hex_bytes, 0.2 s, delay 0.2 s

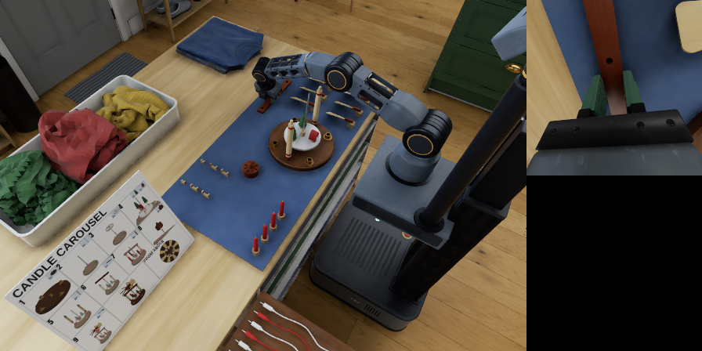R 35 1054 1174, 16 95 25, 84 0 -54, 27. Base. Camera 1083, 0 81 59, 100 0 0

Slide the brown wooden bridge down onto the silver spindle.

7B18A5621800800800FFF800800800
